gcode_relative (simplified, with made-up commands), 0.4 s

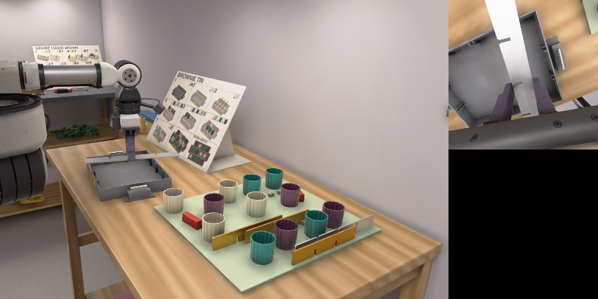R 562 339 100, 0 1 -100, -27 -96 -1, 31. Base. Camera 218 -647 467, 53 79 -32, 84 -55 3

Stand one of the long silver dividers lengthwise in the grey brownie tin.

G91 G1 X-10.6 Y16.1 Z-28.3 A-0.2 B0.0 C7.0 S25.5
